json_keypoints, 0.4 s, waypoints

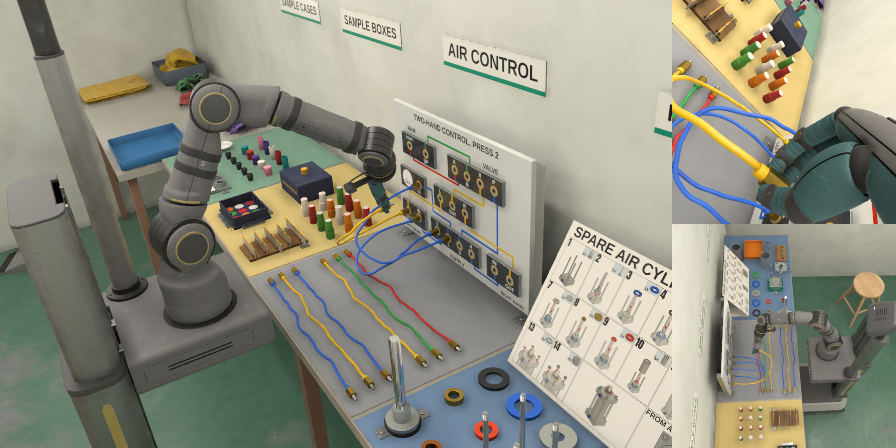R 503 10 216, 22 -7 -97, 24 97 -1, 9, tips 14 30 103, 18 51 104, 4 53 104. Base. Camera -81 -1130 881, 33 82 -48, 89 -43 -12
{"arm": {"points": [476.8, 17.8, 333.3, 499.0, -4.3, 216.5, 506.1, 23.8, 216.2], "thumb": [14.2, 30.2, 103.4], "index": [17.8, 50.9, 104.4], "middle": [3.7, 52.5, 104.2]}, "base": [0.0, 0.0, 0.000]}

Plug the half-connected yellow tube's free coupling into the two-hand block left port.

{"arm": {"points": [567.4, 37.6, 315.9, 599.6, 25.9, 200.5, 600.0, 45.9, 200.3], "thumb": [14.2, 43.6, 98.5], "index": [17.3, 41.1, 101.0], "middle": [3.9, 47.9, 102.4]}, "base": [0.0, 0.2, 0.000]}
